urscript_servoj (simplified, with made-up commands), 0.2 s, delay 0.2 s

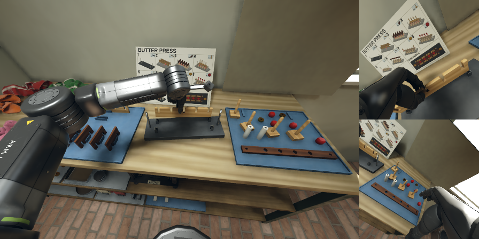R joints 4 82 48 119 88 -98 24, 370 -435 259, 0 0 -100, 100 0 0, 96, tips 15 -12 123, 21 106 124, 4 106 125, -13 107 122, -28 104 102. L joints 98 22 -86 91 53 -86 76, 597 56 105, -1 3 -100, -99 -13 0, 3, tips 16 -36 123, 24 -55 126, 7 -55 125, -10 -43 56, -22 -42 51. Torso joints 193. Base. Head 6 37. Camera 153 7 497, 69 8 -72, 10 -99 -2
right: servoj([0.0692, 1.4284, 0.8344, 2.0841, 1.5295, -1.7133, 0.4104])
right: rq_move(0)
right: set_thumb([0.015, -0.012, 0.123])
right: set_index([0.021, 0.106, 0.124])
right: set_middle([0.004, 0.106, 0.125])
right: set_ring([-0.013, 0.107, 0.122])
right: set_little([-0.028, 0.104, 0.102])
left: servoj([1.7105, 0.3878, -1.5086, 1.5884, 0.9318, -1.4949, 1.3309])
left: rq_move(246)
left: set_thumb([0.016, -0.036, 0.123])
left: set_index([0.024, -0.055, 0.126])
left: set_middle([0.007, -0.055, 0.125])
left: set_ring([-0.010, -0.043, 0.056])
left: set_little([-0.022, -0.042, 0.051])
set_torso([0.193])
set_base([0.000, 0.000, 0.0000])
set_head([0.1002, 0.6484])

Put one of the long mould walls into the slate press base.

left: servoj([1.7003, 0.4029, -1.5236, 1.6356, 0.8786, -1.4856, 1.3647])
left: rq_move(255)
left: set_thumb([0.017, -0.048, 0.119])
left: set_index([0.022, -0.047, 0.123])
left: set_middle([0.006, -0.049, 0.122])
left: set_ring([-0.010, -0.044, 0.056])
set_base([0.000, 0.000, -0.0004])
